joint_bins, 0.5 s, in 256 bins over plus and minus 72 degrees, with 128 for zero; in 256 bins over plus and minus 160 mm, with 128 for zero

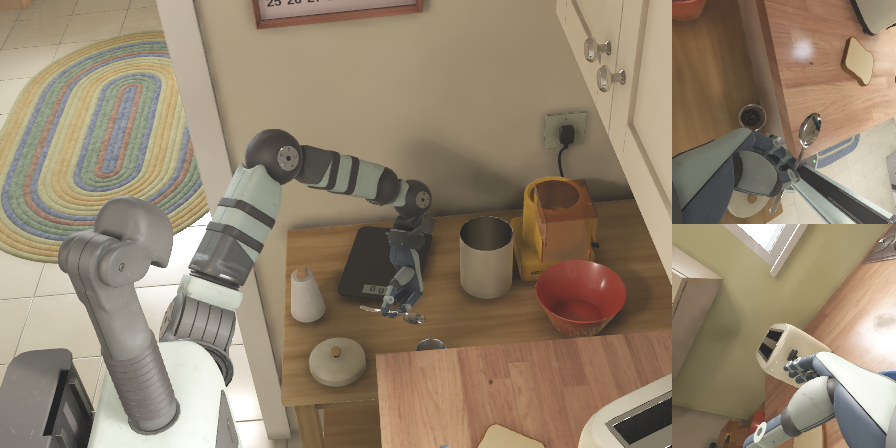R joints 143 66 45 142 8 30 49, 467 -90 358, 36 93 12, 86 -28 -42, 81, tips 13 -10 103, 18 89 104, 3 90 105, -11 90 102. L joints 147 45 -18 89 -7 -80 8, 365 361 184, -63 -75 -22, -44 11 89, 0, tips 12 -35 104, 20 -46 105, 6 -45 105, -8 -36 47. Torso joints 669. Camera 381 -739 1337, -6 76 -65, 99 -1 -10

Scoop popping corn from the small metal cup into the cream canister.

128 128 128 128 128 128 128 255 128 128 128 128 128 128 128 128 128 128 128 128 129 134 134 130 150 127 163 0 128 128 128 128 128 128 128 128 128 128 128 128 128
